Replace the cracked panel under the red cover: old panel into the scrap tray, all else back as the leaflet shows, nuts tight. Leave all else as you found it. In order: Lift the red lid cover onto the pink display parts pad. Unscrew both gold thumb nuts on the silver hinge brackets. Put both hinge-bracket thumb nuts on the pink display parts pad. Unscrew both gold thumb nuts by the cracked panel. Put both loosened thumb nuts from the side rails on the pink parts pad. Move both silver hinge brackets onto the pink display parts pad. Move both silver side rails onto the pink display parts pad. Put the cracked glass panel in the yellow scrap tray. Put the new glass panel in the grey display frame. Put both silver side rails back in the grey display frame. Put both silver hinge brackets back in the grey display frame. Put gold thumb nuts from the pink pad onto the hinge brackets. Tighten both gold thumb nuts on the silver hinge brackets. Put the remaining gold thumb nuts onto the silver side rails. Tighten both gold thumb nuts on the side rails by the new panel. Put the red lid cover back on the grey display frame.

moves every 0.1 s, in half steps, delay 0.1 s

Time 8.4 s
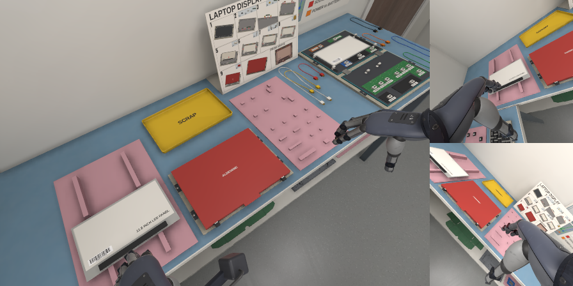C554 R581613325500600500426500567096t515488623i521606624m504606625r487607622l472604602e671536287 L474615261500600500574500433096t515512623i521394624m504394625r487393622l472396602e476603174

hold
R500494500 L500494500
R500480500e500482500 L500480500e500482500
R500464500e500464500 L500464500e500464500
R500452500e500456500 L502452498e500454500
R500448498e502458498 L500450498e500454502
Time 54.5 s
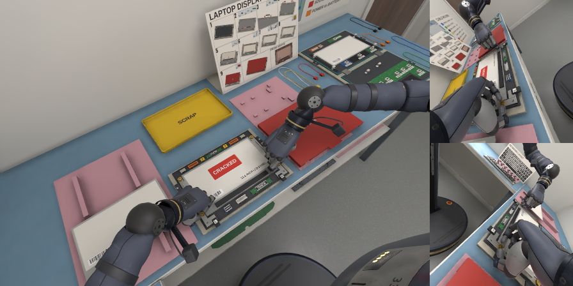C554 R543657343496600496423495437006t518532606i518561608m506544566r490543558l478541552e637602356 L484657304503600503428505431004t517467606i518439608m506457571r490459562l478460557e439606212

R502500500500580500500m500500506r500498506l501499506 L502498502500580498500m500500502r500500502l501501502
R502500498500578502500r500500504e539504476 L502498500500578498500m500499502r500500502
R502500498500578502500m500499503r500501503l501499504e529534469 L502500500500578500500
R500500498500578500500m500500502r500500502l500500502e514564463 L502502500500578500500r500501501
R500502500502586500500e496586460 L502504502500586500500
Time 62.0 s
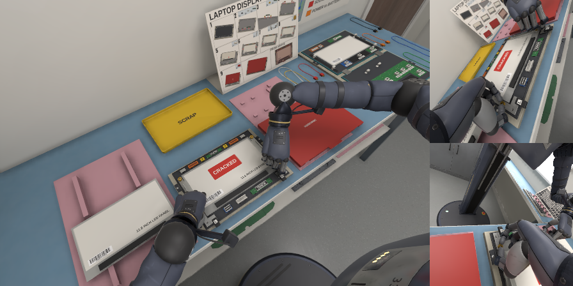C554 R542657342499600494496493400000t517535606i521556608m507545563r490541556l478541552e620605360 L484657304501600505502505400000t517465606i519443608m507456566r490458559l478460553e448622206

R502500500502474498500r500502499l500501499 L500502500502470502500t502489495i502510495r500499498
R502500500502496500500
Lt502488493i500511493m500500498l500500499
Rt503510495 Lt502489494i500509494
R502500500502498500500t501504498i499496498 Lt501495498i500504498m500500499
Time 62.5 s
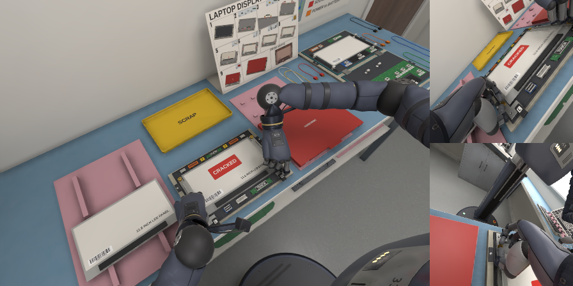C554 R542657342501600493517493402000t517535606i521556608m507545563r490543556l478542551e611605361 L484657304499600507524507403000t518465606i520444608m507455565r490457557l478459552e454630208

R502500502502500500500t500499500i500501500r500499500 L500502500t500501500i502500500m500500501r500500501l500500501
R502500502500534500500t500498500i500502500 L502502500498532500500t500502500i501498500
R500498504500578500500t500496500i501503500 L502502502498576500500t500504500i501496500
R502498504500598500500e596492488 L502500502498598500500m500500501
R502496504500600502500t500499500i500503500m500500501r500500501l500499501 L502496502500600500500t500501500e445414515
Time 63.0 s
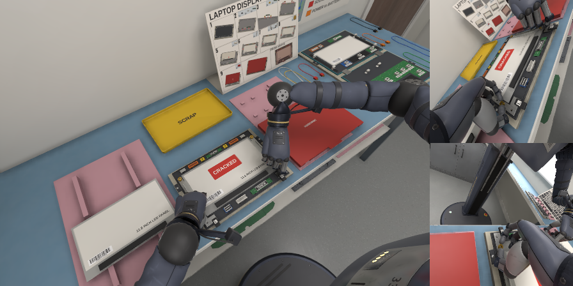C554 R543657343499600494481494402005t517532606i521558608m507545563r490542556l478542551e618606360 L484657304501600505488505401004t518468606i520441608m507455564r490457558l478459553e449624206

R500498502500596502500t500501500i498503500m500499505r500498503l500500503 L498496502502596498500i499498500m500501505r500502503l500500502e447410532
R500498502500594502500m500500506r500499506l500499504 L494496502502592498500i498499500m500501507r500502504l501502505
R502498502500592502500i498501500m500500506r500499504l501498506 L498496504502590498500i498499500m500501507r500501502
R502500502502586500500i498500500m500500506 L504498502500586498500r500500502l500500503e497502566
R502500500500582500500r500501504l500499502 L502498502500580500500m499500503r500500502l500500502
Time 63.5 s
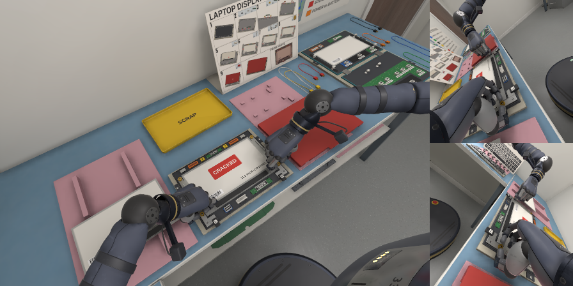C554 R543657343496600497413495452006t517532606i519561608m507545569r490541561l478540556e641601354 L485657305505600503416506446005t518468606i519439608m507457572r490459561l478461557e440609215

R500500500500580502500m500499504l500500502e537514474 L500500502500578500500i499500500
R500500498500578502500m500500502e526546465 L502502502500580500500r500500502
R502500498502582502500m500500501r500500502e512574457 L504502500500584500500r500500502l501500501
R502502500502592500500r500499501l501500501e492590456 L504502500498592500500r500500502
R502502502502594502500 L502502500498592502500r500500502
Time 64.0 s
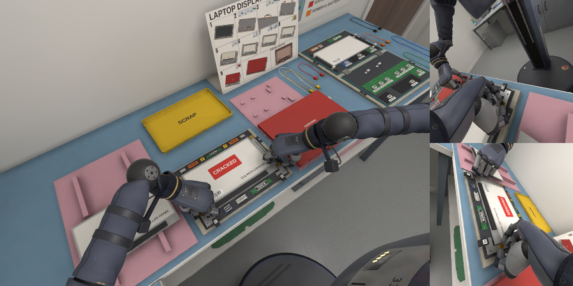C554 R543657343495600501404495526005t517532606i518561608m507544574r490542565l478540559e650609346 L485657305506600499402506520005t518468606i518439608m506457574r490459564l478460559e442610235

R500498502502562502500r500499501 L500502500500560502500
R500498500502524500500 Ll500501500
hold
L500500500498500500500
hold
